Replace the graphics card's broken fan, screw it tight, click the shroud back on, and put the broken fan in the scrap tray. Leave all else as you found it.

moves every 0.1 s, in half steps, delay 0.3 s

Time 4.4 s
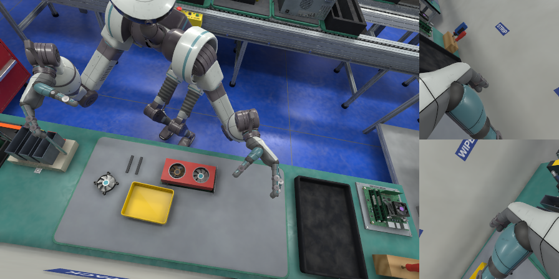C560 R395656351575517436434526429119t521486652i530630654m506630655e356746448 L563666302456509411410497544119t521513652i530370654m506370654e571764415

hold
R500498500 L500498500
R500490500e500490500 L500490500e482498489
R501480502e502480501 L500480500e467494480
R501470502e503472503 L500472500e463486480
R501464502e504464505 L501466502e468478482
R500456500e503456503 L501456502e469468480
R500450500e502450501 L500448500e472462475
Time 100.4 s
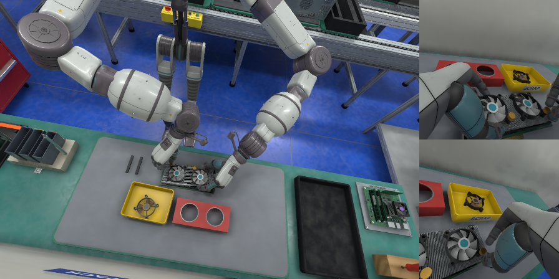C560 R485706331501600501421501438012t515533654i524576655m508555593e406609380 L523711319430571508512501599043t527486653i524400654m509444578e632643426

R486502546t501501500e476496505
R459502516i501493499e462488507
R455502480i501490498e466488506
R480500447i500496499e494494500
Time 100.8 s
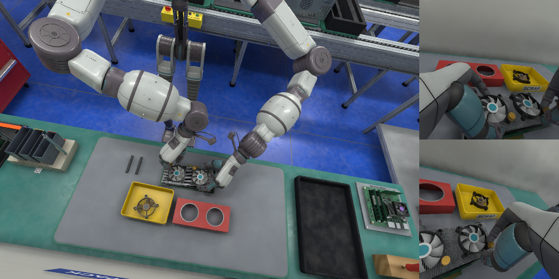C560 R488706337501600500421500438009t522539653i523583656m508555593e407611380 L523711319430571508512501599043t527486653i524401654m509444578e632643426

R515502444i499500500e525500493
R543502475t502502500e541504490
R545502512t506506499e536506494
R519504544t503505499e506506500
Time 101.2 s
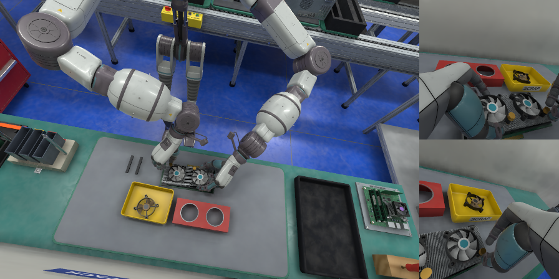C560 R487705330501600500421501438013t518533654i524577655m508555593e406609380 L523711319430571507512501599043t527486653i524400654m509444578e632643426

R487504550t501501500i501496499e476502505
R459504518t499500500i501493498
R456502479t499499500i501490498
R480500445i500497499
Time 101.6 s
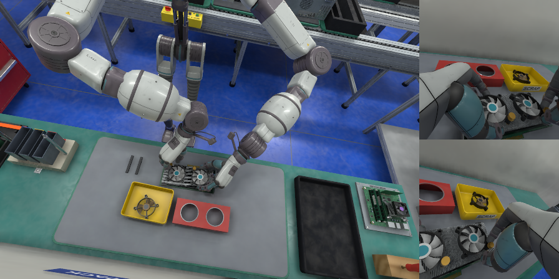C560 R489705336500600500421500438010t522539653i523585656m508555593e408610379 L523711319429570508512501599043t527486653i524401654m509444578e632643426

R515504444i500501500
R543504477e543502490
R545502512t507506500e539500491
R521504542
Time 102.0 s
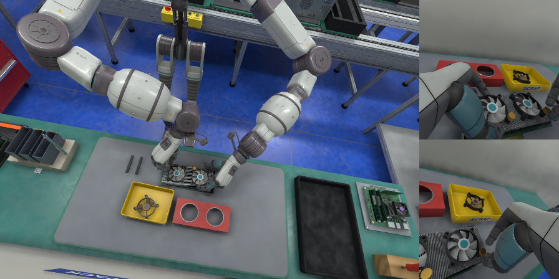C560 R487705330501600501421501438012t517533654i524577654m508555593e405610380 L523711319430571507512501599043t527486653i524400654m509444578e632643426

R487506550t501501500i501495499
R459506518i501493499
R455506480t499500500i500489499
R480502445i500496500e496490499
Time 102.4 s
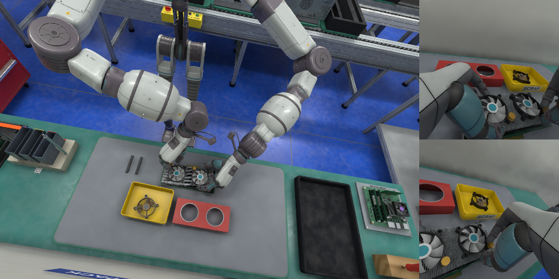C560 R489705336500600499421500438011t522539653i523586656m508555593e407610379 L523711319429570508512501599043t527486653i524401654m509444578e632643426

R515504444i499500500e529494492
R543504477i500502500e543502490
R548504513t508506499e536508494
R519506544t504505499e506506500
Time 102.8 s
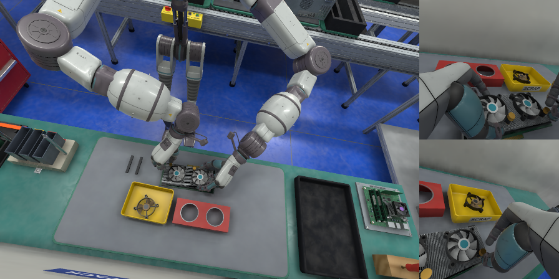C560 R486705330501600500421501438012t516533654i524576655m508555593e406609380 L523711319430571507512501599043t527486653i524400654m509444578e632643426

R487504550t501501500
R459504518i500493498
R455504482i501490498
R480504447t499500500i500496499
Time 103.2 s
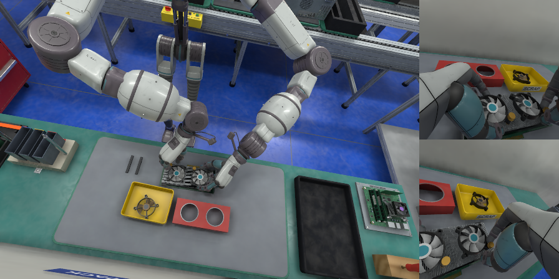C560 R489705336500600499421500438010t522539653i523585656m508555593e408610379 L523711319429570508512501599043t527486653i524401654m509444578e632643426

R513504444i500500501e525496493
R525506480500494500500
R516502512498490501500t507506499i500501500
R504506522500492500500t505507499
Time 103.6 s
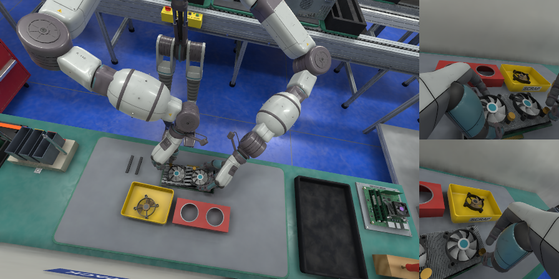C560 R485705331501600501421501438012t516533654i524576655m508555593e405610380 L523711319430571507512501599043t527486653i524400654m509444578e632643426

R499504511t502502500
Rt499500500
hold
Rt499499500
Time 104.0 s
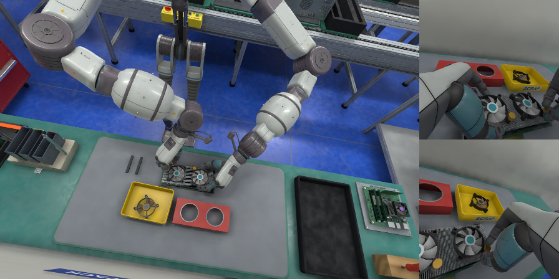C560 R487705333501600500424500434006t523540653i524577655m508555593e405609380 L523711319430571507512501599043t527486653i524401654m509444578e632643426

R501504496
R500506494
R502508491
hold
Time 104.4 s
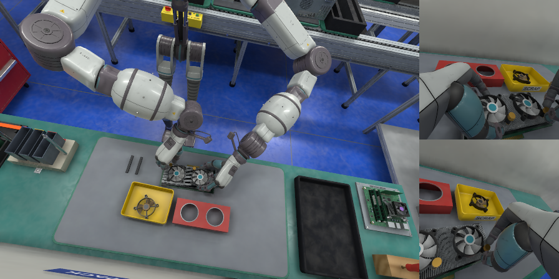C560 R487705333501600500424500434007t521539653i524577655m508555593e405609380 L523711319430571507512501599043t527486653i524401654m509444578e632643426

hold
hold
R516504491502506499500
R529504493502510499500
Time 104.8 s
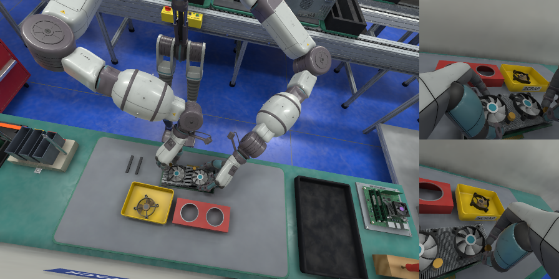C560 R488706333501600500424501434007t521539653i524577655m508555593e406610380 L523711319430571507512501599043t527486653i524401654m509444578e632643426

R515504514e516504497
R486504531500502500500e482496503
R460506514i500494499e462492507
R455506480i500491499
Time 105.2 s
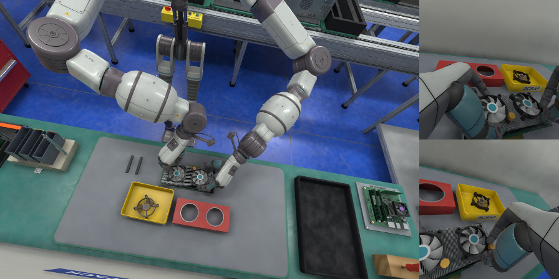C560 R490705334501600500421501438010t521539653i523584656m508555593e409611379 L523711319429570508512501599043t527486653i524401654m509444578e632643426

R478502446i500496499
R515504444i500499500
R543504475i500501500
R547504511t508508499e540504493
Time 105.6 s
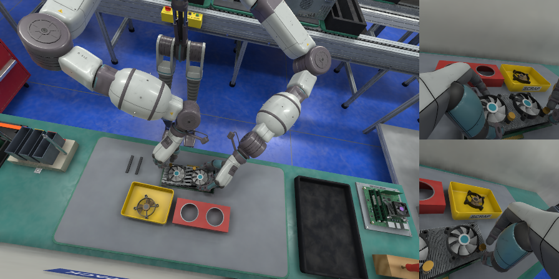C560 R484706331501600501422501438011t515534654i524576655m508555593e404609380 L523711319430571507512501599043t527485653i524400654m509444578e632643426

R521506544e510500497
R488506551t501501500
R461508518i501494498
R456506477t499499500i500490498
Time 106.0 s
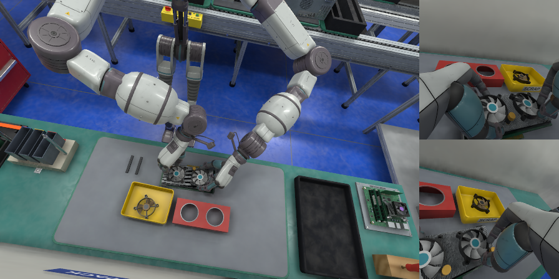C560 R491705333501600500421501438009t522539653i523583656m508555593e409610379 L523711319429570507512501599043t527486653i524401654m509444578e632643426

R480502445i500496499
R515504444i500500501e527496494
R543504477e545500489
R547502511t508508499e538502493
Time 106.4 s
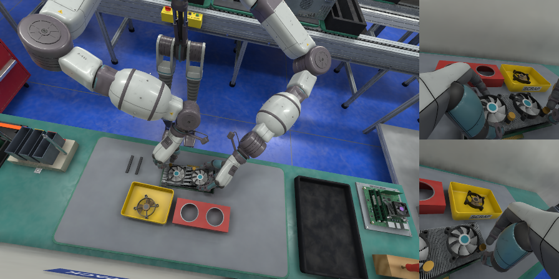C560 R484706332501600500421501438010t518535653i524576654m508555593e404610380 L523711319430571507512501599043t527486653i524400654m509444578e632643426

R520508546i500501500e506506500
R486508552t501501500i501494498
R459508518i501493498
R456506479i501490497
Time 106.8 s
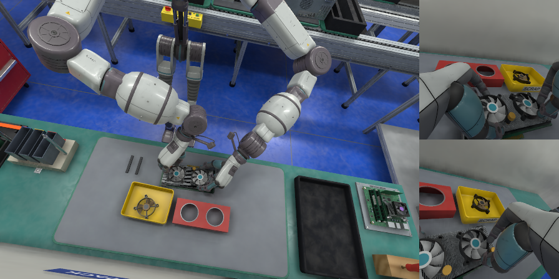C560 R490705334501600500421500438010t522539653i523584657m508555593e410610379 L523711319429570507512501599043t527486653i524401654m509444578e632643426

R482502447i500497499
R515504444i500501500e529496492
R543504475
R547502511t507508499
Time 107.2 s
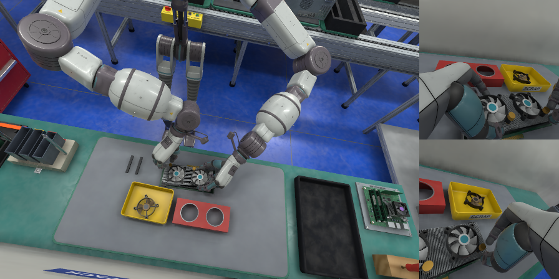C560 R484706331501600501422501438011t516534654i524576654m508555593e404610380 L523711319430571507512501599043t527485653i524400654m509444578e632643426

R522506546t504506499
R488506551t501506499i501491498m500500499
R461506518t500510498i502486497m501499496e462492507
R455506480t500514496i502478494
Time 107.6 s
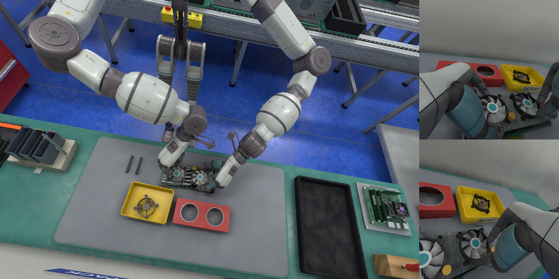C560 R491706333501600500421501438009t522539653i523583655m508555593e409611379 L523711319429570507512501599043t527486653i524401654m509444578e632643426

R480502447m500500496
R515504444t500491502i499507502m500500503
R544504473t505488503
R553504510t511487504m500500503e541504490
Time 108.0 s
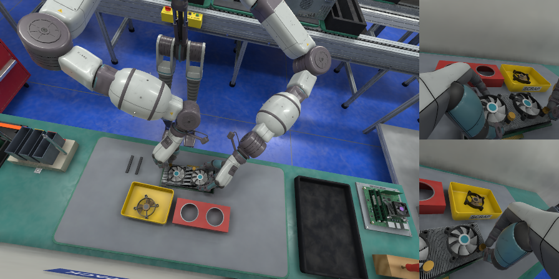C560 R483706332501600500421501438000t517548651i525565651m509554589e404609380 L523711319430571507512502599043t527485653i524400654m509444578e632643426

R530506539t517493503m500500501
R491506548t504500500
R460508520t500503500i500493499
R455506482i501488498
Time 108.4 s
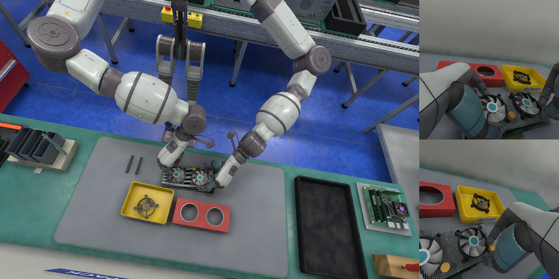C560 R491705333501600500421500438013t521535654i523584656m509554593e409610379 L523711319429570507511502599042t528485653i524400654m509444578e632643427

R480502447i500495499e498490499
R517504445i500499500
R544504479i500502500
R546504516t506506499
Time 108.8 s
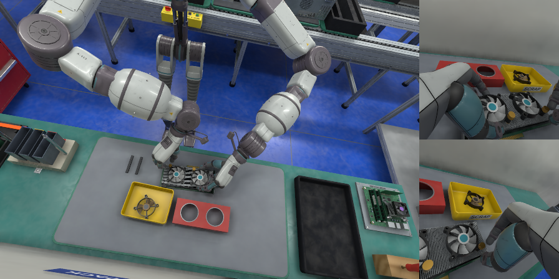C560 R483706332501600500421501438008t520537654i524576654m509554593e404609380 L523711319430571507511502599042t528485653i524400654m509444578e632643427

R520506546t503504499i500501500
R487506550t501501499e478500504
R459508518i500491499e462492507
R457506481t499499500i501488498e467490508
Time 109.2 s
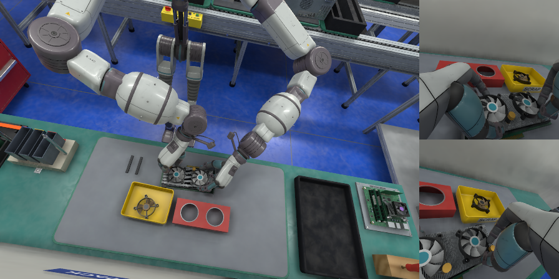C560 R491705333501600500421501438010t522539653i523585656m509554593e409611379 L523711319429570507511502599042t528485653i524400654m509444578e632643427

R480504447i500495499e496494501
R515504444i500501500
R541506477
R546504514t506506499
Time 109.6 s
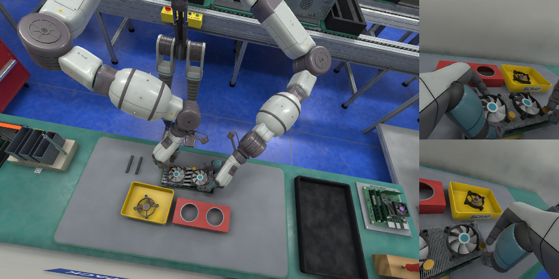C560 R484706332501600500421501438007t520537653i524575654m509554593e404609380 L523711319430571507511502599042t528485653i524400654m509444578e632643427

R520506546t504505499
R488506551t501501500e478500504
R461508518i501492498e462492507
R456506479i501489498e466490506
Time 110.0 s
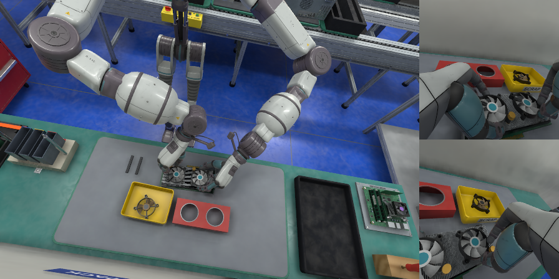C560 R490705334501600500421500438010t522539653i523586656m509554593e409611379 L523711319429570507511502599042t528485653i524400654m509444578e632643426

R480502447t499500500i500496499
R511504445i499500500
R525504480500494500500i500502501
R517504514500490500500t506506500
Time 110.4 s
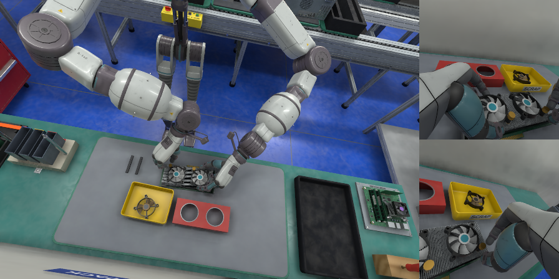C560 R484706332501600500421501438008t520537653i524576654m509554593e404609380 L523711319430571507511502599042t528485653i524400654m509444578e632643426

R505504524500492500500t504506499
R499504511t501502500
hold
Rt499499500
